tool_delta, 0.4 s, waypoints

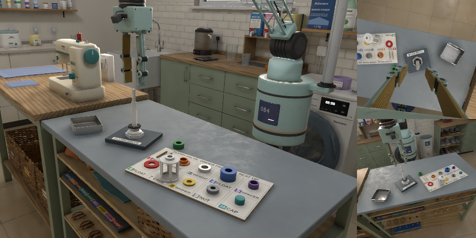R -153 232 1090, 1 100 -1, -70 1 72, 66. Camera 477, 1 33 94, 100 -3 0

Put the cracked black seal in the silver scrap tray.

R500507660498500500500
